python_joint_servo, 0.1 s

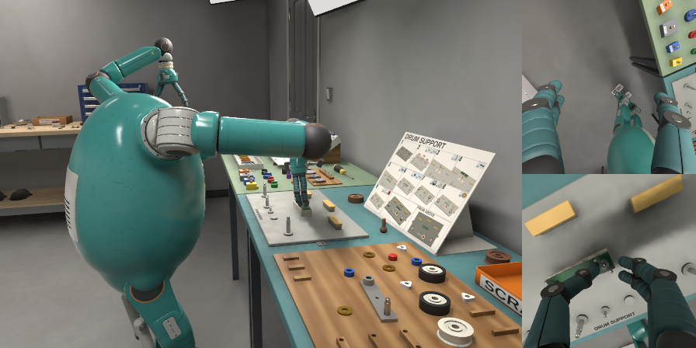R joints 81 42 -69 97 -104 95 22, 467 -115 60, 8 -13 -99, -67 -74 5, 26, tips 0 -22 145, 12 21 146, -12 21 146. L joints 102 123 -70 101 -69 113 -44, 249 542 348, 5 2 -100, 65 -76 2, 126, tips 0 75 145, 12 -74 147, -12 -74 147. Torso joints 489. Base. Camera -294 -1164 469, 48 84 -24, 86 -50 -2
right.servo_j([1.405, 0.729, -1.212, 1.686, -1.809, 1.655, 0.388])
right.gripper.move(0.026)
right.move_thumb(0.000, -0.022, 0.145)
right.move_index(0.012, 0.021, 0.146)
right.move_middle(-0.012, 0.021, 0.146)
left.servo_j([1.786, 2.142, -1.218, 1.767, -1.201, 1.965, -0.766])
left.gripper.move(0.126)
left.move_thumb(0.000, 0.075, 0.145)
left.move_index(0.012, -0.074, 0.147)
left.move_middle(-0.012, -0.074, 0.147)
torso.move(0.489)
base.move(0.000, 0.000, 0.000)

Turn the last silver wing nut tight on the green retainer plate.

right.servo_j([1.393, 0.761, -1.204, 1.667, -1.805, 1.634, 0.337])
right.move_thumb(0.000, -0.023, 0.145)
right.move_index(0.012, 0.021, 0.147)
left.servo_j([1.787, 2.141, -1.217, 1.769, -1.201, 1.967, -0.763])
